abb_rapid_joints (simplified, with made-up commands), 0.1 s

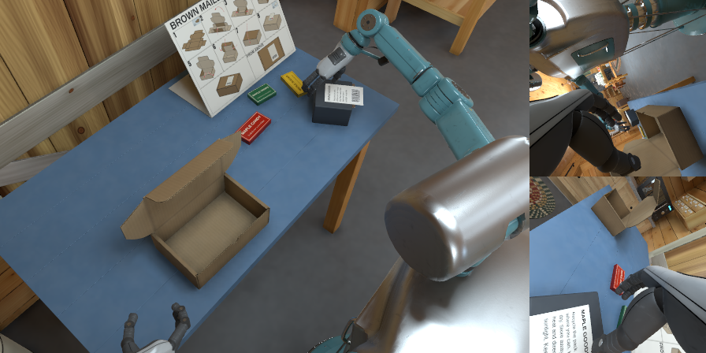R joints 73 50 -36 49 91 -85 -88, 604 -454 938, 25 -8 -97, 30 96 0, 78, tips 15 0 124, 21 93 126, 4 93 125. L joints 23 44 21 103 116 -100 -128, 443 312 1013, 68 -60 -42, 66 75 0, 62, tips 15 -8 125, 21 -85 125, 4 -85 125. Torso joints 259. Base. Camera 151 387 1823, 35 -45 -82, -77 -64 3
T_ROB_R: MoveAbsJ [73.2,50.0,-35.9,49.5,90.7,-85.2,-87.8], v10, fine, tool0;
T_ROB_R: g_MoveTo 78.1;
T_ROB_R: Set_thumb [14.9,0.3,124.3];
T_ROB_R: Set_index [21.0,93.4,125.7];
T_ROB_R: Set_middle [4.1,93.3,124.9];
T_ROB_L: MoveAbsJ [22.7,43.8,20.9,103.5,116.3,-100.0,-128.5], v10, fine, tool0;
T_ROB_L: g_MoveTo 61.8;
T_ROB_L: Set_thumb [15.1,-8.3,124.7];
T_ROB_L: Set_index [21.3,-84.9,125.4];
T_ROB_L: Set_middle [3.8,-85.3,125.2];
Set_torso [259.2];
Set_base [0.0,0.0,0.0];

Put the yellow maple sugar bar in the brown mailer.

T_ROB_R: MoveAbsJ [73.5,49.7,-36.0,48.8,90.6,-85.3,-88.1], v30, fine, tool0;
T_ROB_R: Set_index [21.2,93.7,124.8];
T_ROB_R: Set_middle [4.1,93.5,124.9];
T_ROB_L: MoveAbsJ [22.9,43.7,20.7,103.3,116.2,-99.9,-128.5], v10, fine, tool0;
T_ROB_L: g_MoveTo 62.0;
T_ROB_L: Set_thumb [15.2,-8.1,124.7];
T_ROB_L: Set_index [21.3,-85.1,125.4];
T_ROB_L: Set_middle [3.8,-85.5,125.2];
Set_base [1.8,-0.4,0.0];
